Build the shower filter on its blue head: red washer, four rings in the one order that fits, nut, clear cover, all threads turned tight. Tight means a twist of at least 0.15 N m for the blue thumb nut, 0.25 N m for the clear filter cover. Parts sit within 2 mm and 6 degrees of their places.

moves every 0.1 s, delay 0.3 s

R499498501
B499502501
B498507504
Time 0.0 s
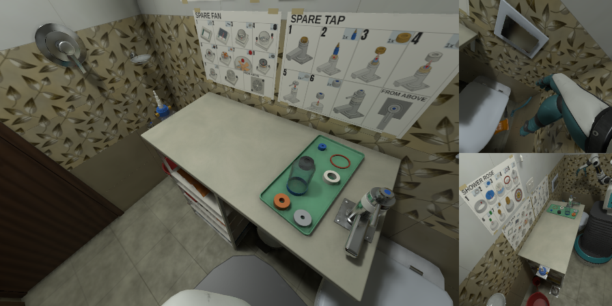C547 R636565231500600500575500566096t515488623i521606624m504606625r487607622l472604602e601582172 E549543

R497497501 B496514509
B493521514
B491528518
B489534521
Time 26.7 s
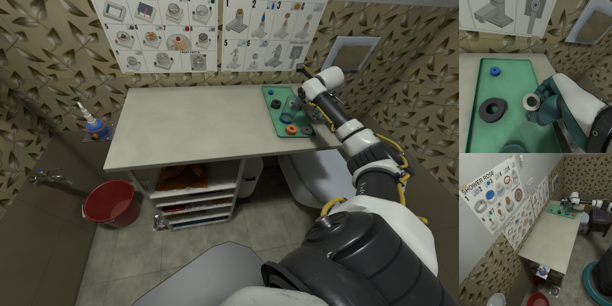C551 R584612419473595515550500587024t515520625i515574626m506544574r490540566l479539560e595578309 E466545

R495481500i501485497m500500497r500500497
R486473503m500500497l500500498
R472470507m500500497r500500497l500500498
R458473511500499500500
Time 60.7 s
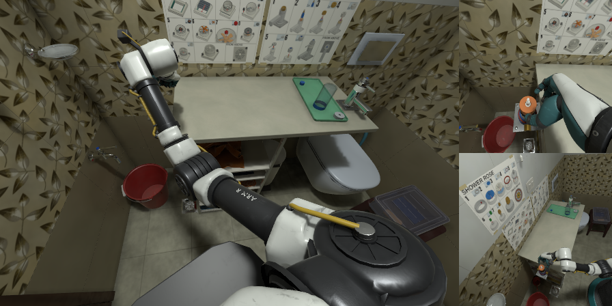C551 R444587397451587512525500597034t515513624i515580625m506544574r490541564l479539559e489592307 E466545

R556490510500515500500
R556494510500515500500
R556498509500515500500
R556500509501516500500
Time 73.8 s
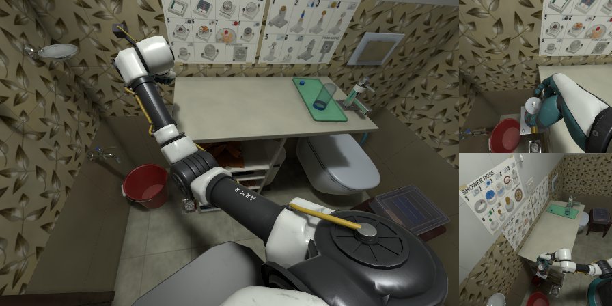C551 R436586398447584513523500597033t515513624i514580625m506543571r490541562l478540556e487590306 E466545

Ri501501500m500500501
Rt500494501i502508501m499501511
Rt500485501i505513501m498514534
Rt500479500i505521500m499537547r500500501
Rt500481498i506515499m501558538l501500501
Ri505511498m502545518
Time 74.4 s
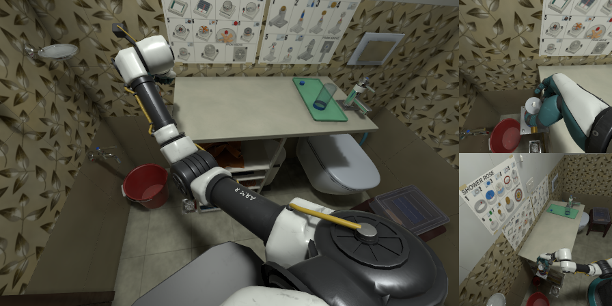C551 R436586397447584513523500597036t515512624i515582625m506543577r490541565l478539559e487590306 E466545

Rm501527503
Rm500512499
hold
R506498501500497499500t500511501i500488501m500489500
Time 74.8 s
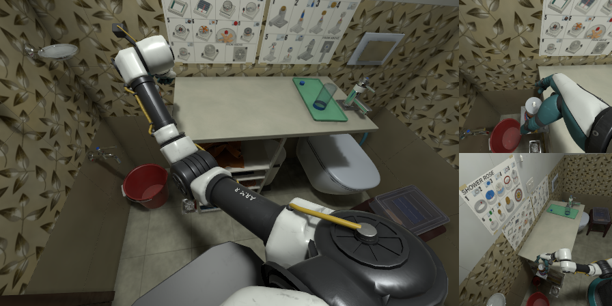C551 R436586397447584513523500597096t515489623i523602625m506598626r490541566l479539559e487590306 E466545

R516499505499492496500i500488501m500488500
R530500512499486493500t500514501i500488500m500488500
R541502518499482490500t500512500i500490500m500488500
R548504523500481487500t500512500i500489500m500488500
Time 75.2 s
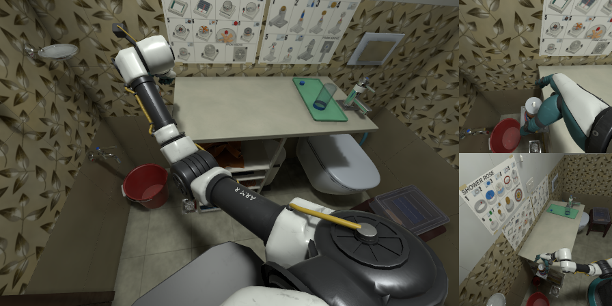C551 R438587398447584511521500598090t515494624i524598626m506599625r490541566l479539560e489590308 E466545

R549506524500483485500t500512500i500489500m500488500
R549506524501488484500t500511500i500489500m500488500
R548506524501494484500t500510500i500488500m500489500
R548506523501502484500t500509500i500495500m500495500
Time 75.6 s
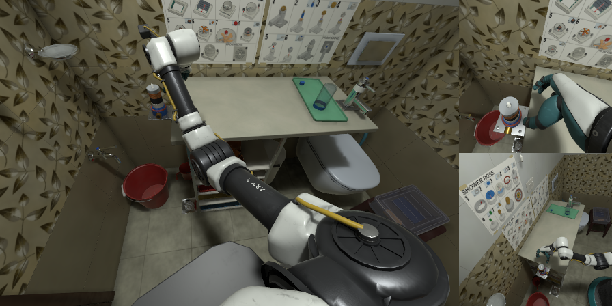C551 R455589406460592499497500600060t515509624i524584626m506584625r490541566l479539560e501587319 E466545

R549506523502508484500t500502500i500495500m500496500
R550506522501514485500t500503500
R550506522500518486500i500496499m500497499
R551505522500516489500t501508499i500495499m500495499r500500498l500500498
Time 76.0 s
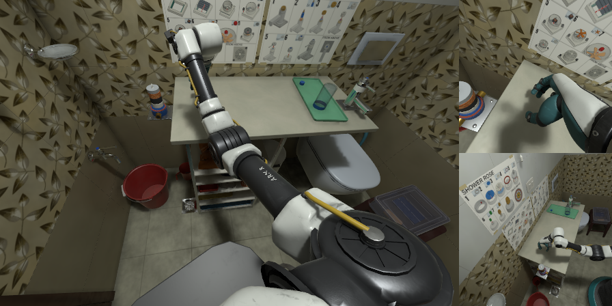C551 R475593416481598498491501600038t515521625i524573626m506573625r490541566l479539560e508582325 E466545

R552505521501511493500t500501500i501500500m501500500r500499500l500499500
R553504520501505497500i500502501
R552505519500502499500r500500501l500500501
R545504516i500501500m500501500
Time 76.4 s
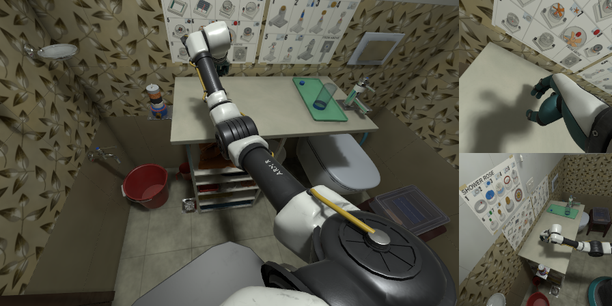C551 R497596426498600500512501599029t515525624i524568625m506569625r490541565l479539559e514577330 E466545

R534503511
R521501506
R509499501
hold
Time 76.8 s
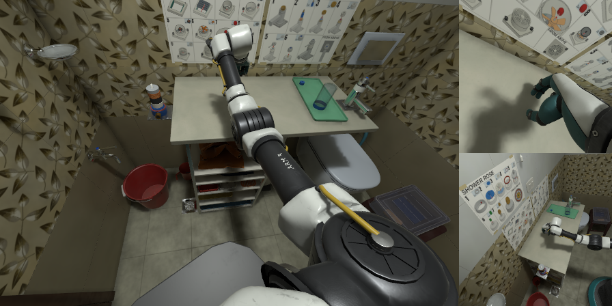C551 R516599433500600499516501599033t515523625i524571626m507571625r490540566l479539559e523573333 E466545

hold
hold
hold
hold
